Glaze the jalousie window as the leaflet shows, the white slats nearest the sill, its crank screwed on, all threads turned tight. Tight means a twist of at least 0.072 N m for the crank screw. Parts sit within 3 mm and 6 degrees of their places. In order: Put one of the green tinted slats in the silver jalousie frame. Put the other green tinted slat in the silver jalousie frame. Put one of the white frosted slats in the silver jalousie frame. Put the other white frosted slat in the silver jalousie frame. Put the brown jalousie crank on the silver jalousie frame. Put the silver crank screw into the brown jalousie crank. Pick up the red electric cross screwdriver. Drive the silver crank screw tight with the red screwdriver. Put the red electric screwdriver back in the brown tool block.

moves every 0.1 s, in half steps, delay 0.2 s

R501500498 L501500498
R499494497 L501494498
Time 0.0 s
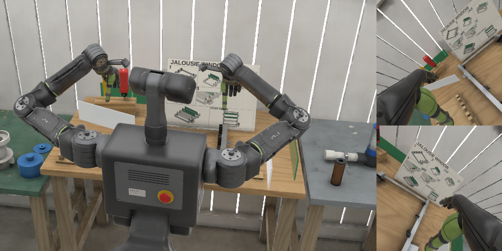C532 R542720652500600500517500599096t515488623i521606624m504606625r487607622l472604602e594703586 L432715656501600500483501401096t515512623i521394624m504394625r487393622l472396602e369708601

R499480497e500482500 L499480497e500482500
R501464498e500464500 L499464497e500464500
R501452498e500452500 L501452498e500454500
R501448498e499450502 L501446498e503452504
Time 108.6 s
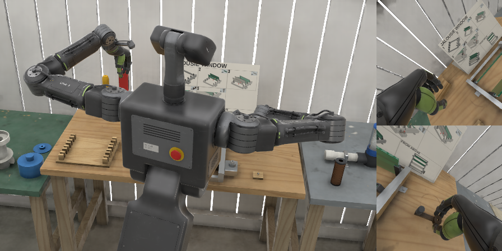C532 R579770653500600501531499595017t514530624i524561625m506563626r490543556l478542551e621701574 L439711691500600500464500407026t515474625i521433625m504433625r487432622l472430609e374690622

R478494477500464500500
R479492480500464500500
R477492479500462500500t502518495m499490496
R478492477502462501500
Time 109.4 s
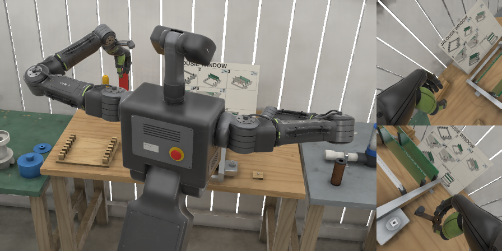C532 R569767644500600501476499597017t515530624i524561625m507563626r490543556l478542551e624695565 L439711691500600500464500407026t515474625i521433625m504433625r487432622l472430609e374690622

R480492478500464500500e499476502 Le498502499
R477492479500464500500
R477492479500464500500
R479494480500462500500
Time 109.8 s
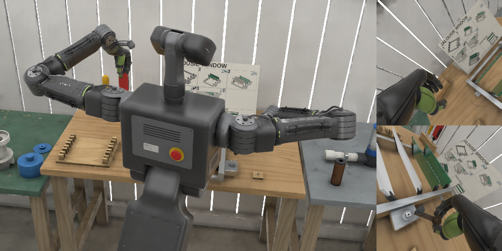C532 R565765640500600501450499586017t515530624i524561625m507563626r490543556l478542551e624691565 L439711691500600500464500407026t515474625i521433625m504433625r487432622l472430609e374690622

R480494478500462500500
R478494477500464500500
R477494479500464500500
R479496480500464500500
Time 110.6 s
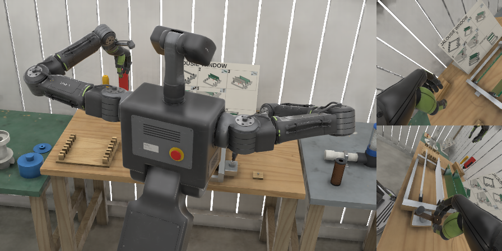C532 R555762631499600501412499548017t515530624i524561625m507563626r490543556l478542551e624689567 L439711691500600500464500407026t515474625i521433625m504433625r487432622l472430609e374690622

R489504487500480500500t503518494i498492498e495498513
R491512491500484500500e494502515
R494520494500490500500
R498520495
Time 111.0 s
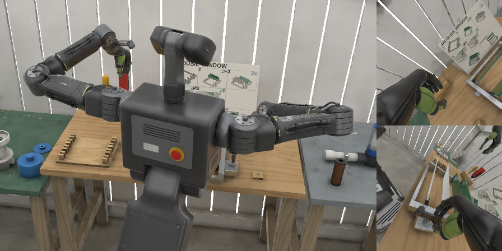C532 R552763628499600501405499532017t515530624i524561625m507563626r490543556l478542551e623690570 L439711691500600500464500407026t515474625i521433625m504433625r487432622l472430609e374690622

R501516498
R501514498
R501512498
hold
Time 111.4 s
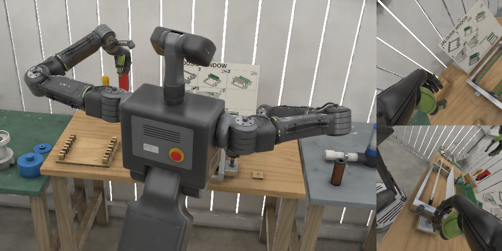C532 R551767628499600501404499528017t516530624i524562625m506563626r490543556l478542551e623692571 L439711691500600500464500407026t515474625i521433625m504433625r487432622l472430609e374690623

hold
R498500499
hold
Rt500517495i498491497
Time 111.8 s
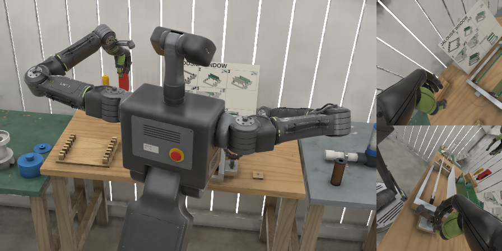C532 R552768628499600500404499528017t516530624i524562625m506563626r490543556l478542551e623693571 L439711691500600500464500407026t515474625i521433625m504433625r487432622l472430609e374690623

hold
hold
R499504502498498499500
R498508504496496498500
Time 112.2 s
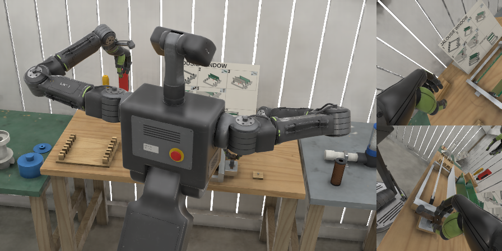C532 R551768628499600501404499528017t515530624i524562625m506563626r490543556l478542551e622693572 L439711691500600500464500407026t515474625i521433625m504433625r487432622l472430609e374690623

R498510504
R499510502498498499500
R500510500
R501510498
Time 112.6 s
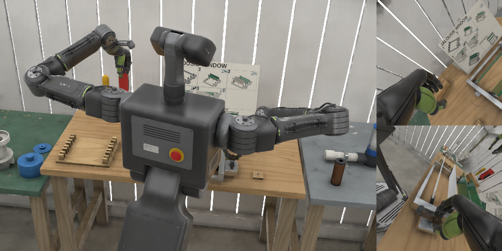C532 R551770628500600499403500526017t515530624i524562625m506563626r490543556l478542551e622693574 L439711691500600500464500407026t515474625i521433625m504433625r487432622l472430609e374690623

R501510498
R499510497
R499510497
R501500498
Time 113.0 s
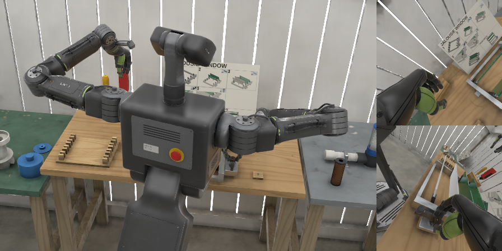C532 R551772628500600498403501525017t515530624i524562625m506563626r490543556l478542551e621694575 L439711691500600500464500407026t515474625i521433625m504433625r487432622l472430609e374690623

hold
hold
hold
hold
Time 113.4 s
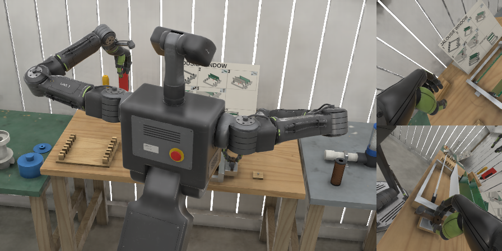C532 R551772628500600498403501525017t515529624i524561625m506562626r490543556l478542551e621695575 L439711691500600500464500407026t515474625i521433625m504433625r487432622l472430609e374690623

hold
R501498503
R500498504
R500498504
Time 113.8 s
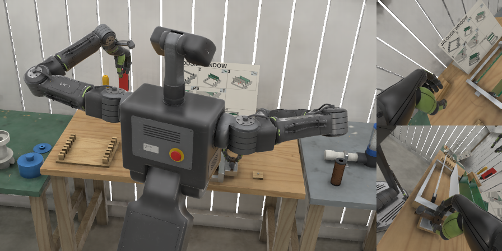C532 R551772628500600498403501525017t515529624i524561625m506562626r490543556l478542551e621695575 L439711691500600500464500407026t515474625i521433625m504433625r487432622l472430609e374690623

hold
hold
R500500504500502500500
hold
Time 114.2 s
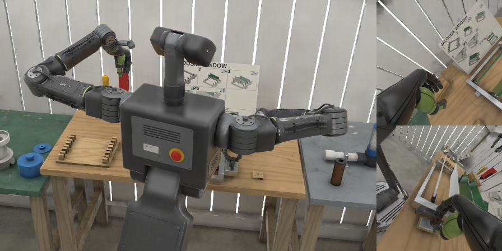C532 R551772629500600498403501525017t515529624i524561625m506562626r490543556l478542551e621695575 L439711690500600500464500407026t515474625i521433625m504433625r487432622l472430609e374690623

R499504506
R498506504
R498508504
R499498502
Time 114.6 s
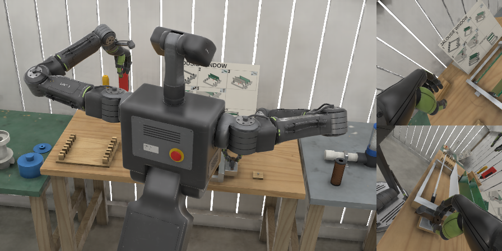C532 R551772629500600497403501526017t515529624i524561625m507562626r490543556l478542551e621695575 L439711690500600500464500407026t515474625i521433625m504433625r487432622l472430609e374690623

hold
Rt500519494i499493498m499492497
hold
hold
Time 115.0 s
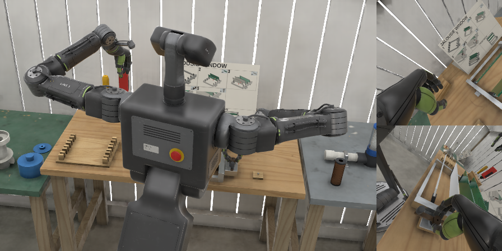C532 R551772629500600497403501526017t515529624i524561625m506561625r490543556l478542551e621695575 L439711690500600500464500407026t515474625i521433625m504433625r487432622l472430609e374690623

hold
R500500500500500500500
hold
hold
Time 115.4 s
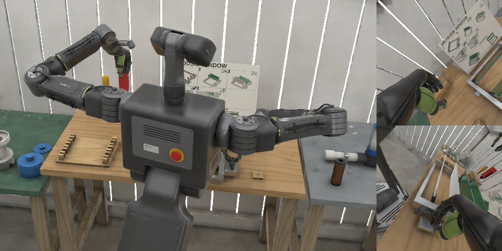C532 R551772629500600497403501526017t515529624i524561625m506561626r490543556l478542551e621695575 L439711690500600500464500407026t515474625i521433625m504433625r487432622l472430609e374690623

hold
R500500500
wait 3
Rt500513496i499495498m500494497
Rt500504499i500498499m500498499
Rt500499500i500501500m500501500
Rt500497500i500504500m500503500
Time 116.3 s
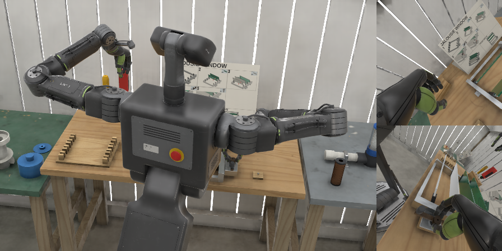C532 R551772629500600497403501526017t515529624i524561625m506562626r490543556l478542551e621695575 L439711691500600500464500407026t515474625i521433625m504433625r487432622l472430609e374690623

Rt500495500i500507500m500507500
Rt500495500i500508500m500507500r500500503l500500503
Rt500497500i499505500r500499504l501498505
Rt500500499i499502500r500496505l501497506
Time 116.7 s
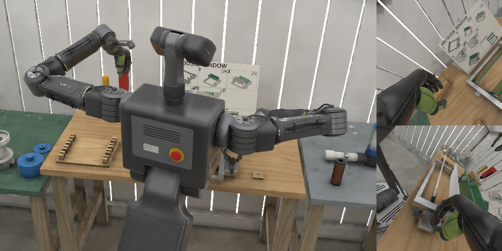C532 R551772629500600498403501526024t515526624i524565625m506565626r490543556l478542551e621695575 L439711691500600500464500407026t515474625i521433625m504433625r487432622l472430609e374690623

Rt500501500m501500500r500498506l501499503
Ri500499500r500500504l500500502
Rr500501503l500500502
Rr500500502
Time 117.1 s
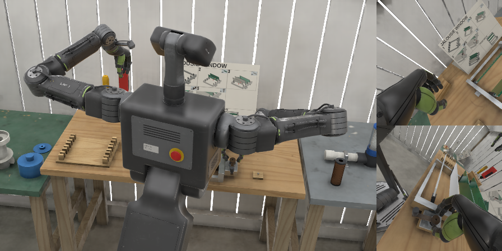C532 R551772629500600497403501526031t515524624i524570625m506570626r490540562l478540557e621695575 L439711691500600500464500407026t515474625i521432625m504433625r487432622l472430609e374690623

hold
R501498498l501500501
R500484500r500500501
R500466504502502501500
R505446507502506501500l500499501
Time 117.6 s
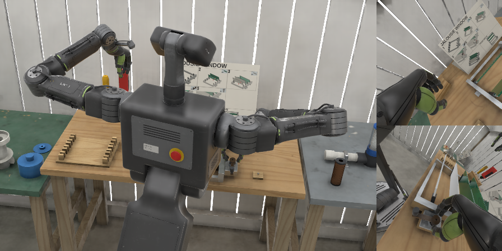C532 R551772629500600497403501526030t515524624i524569625m507570626r490540565l478540559e621695575 L439711691500600500464500407026t515474625i521433625m504433625r487432622l472430609e374690623

R511430510500508500500
R518418514500512500500e507458479
R523414517500516500500
R521426516500514500500
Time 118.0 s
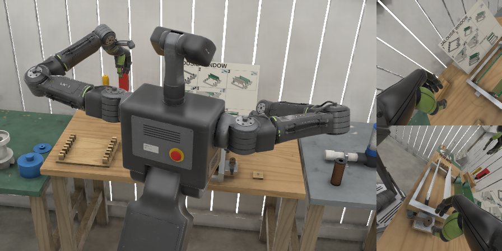C532 R552761631500600498404501529031t515524624i524569625m507570626r490540566l479539560e622691572 L439711691500600500464500407026t515474625i521433625m504433625r487432622l472430609e374690623

R515448510500510500500
R508474506500506500500
R502492501
hold
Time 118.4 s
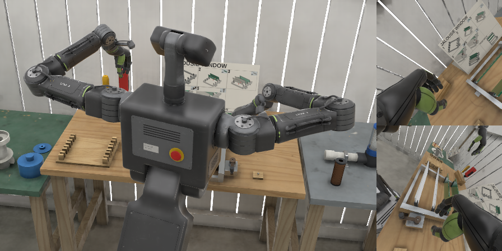C532 R556746634500600499408501539031t515524624i524569625m507570626r490540566l478539560e623684568 L439711691500600500464500407026t515474625i521432625m504433625r487432622l472430609e374690623

hold
Ri500501500
Rt499496501i499507502m499495497
Rt499484502i497519503m498482484
Rt500473501i495526501m499474465
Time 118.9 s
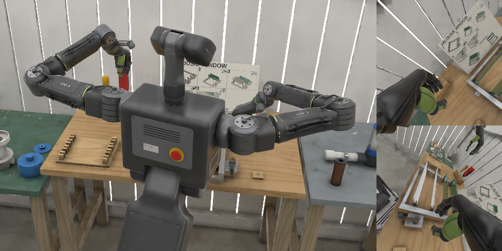C532 R556745634500600498408501540031t515524624i524570625m507570626r490540566l478539560e623683568 L439711691500600500464500407026t515474625i521433625m504433625r487432622l472430609e374690623

Rt501469498i494527497m500481461
Rt501478496i494519495m501492467
Ri496510497m501498484
hold
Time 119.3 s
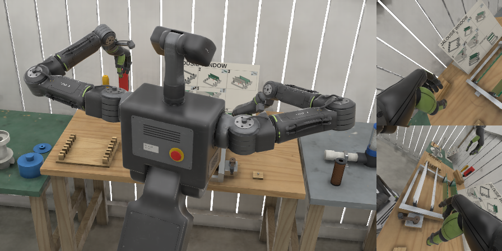C532 R556745634500600498408501540061t515495625i518599626m505544588r490540566l478539560e623683568 L439711691500600500464500407026t515474625i521433625m504433625r487432622l472430609e374690623

Rm500500496
Rm500501497
hold
R501502498t500508502i500496502
